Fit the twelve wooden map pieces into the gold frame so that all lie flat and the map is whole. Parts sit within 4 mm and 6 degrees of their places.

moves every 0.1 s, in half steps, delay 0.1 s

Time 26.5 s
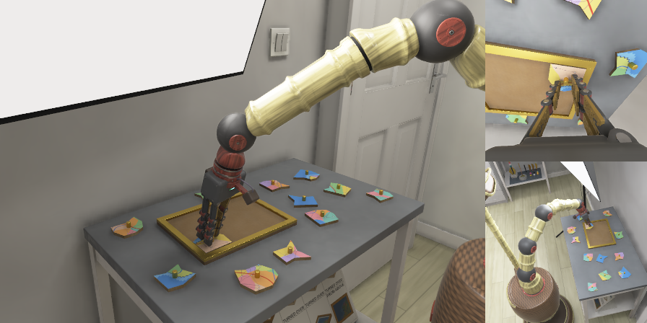C520 R484619452479596520435502424024e590502428

R502482499
R503462501
R515450499498502501500
R536458494500506500500
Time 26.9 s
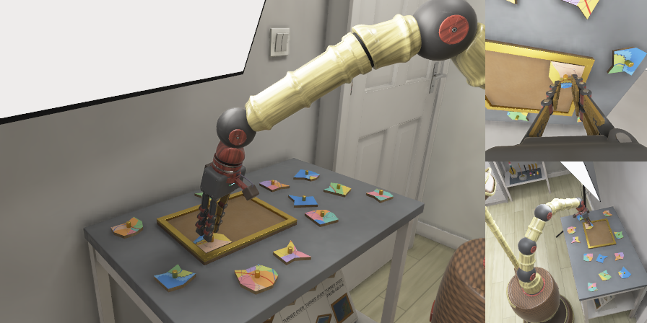C520 R484615452478595520435502424024e591501428

R564474488500512500500
R588486482500516500500
R603496480501518502500
R608502480501520502500
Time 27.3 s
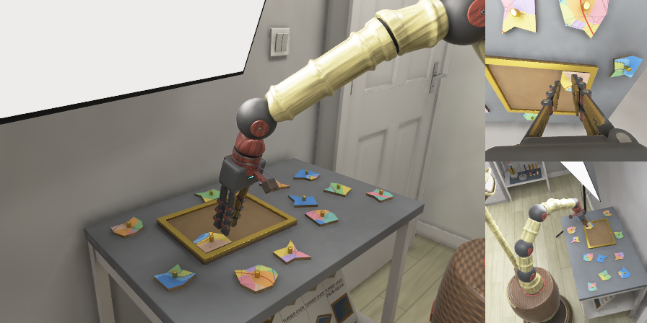C520 R497610449479595522429501430024e601494427

R605506480500520500500
R605506480499520498500
R600506482499518498500
R595506483500518500500
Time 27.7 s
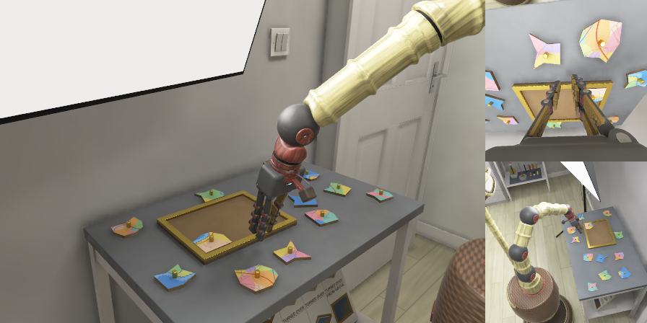C520 R518612445482595525420500440024e615487424

R573508488502514499500
R547510490
R521510497499504498500
hold
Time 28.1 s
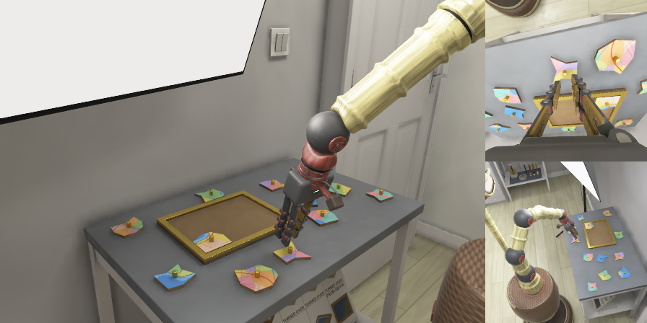C520 R531614443483595527416501446024e624484422

hold
hold
hold
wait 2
R504496500
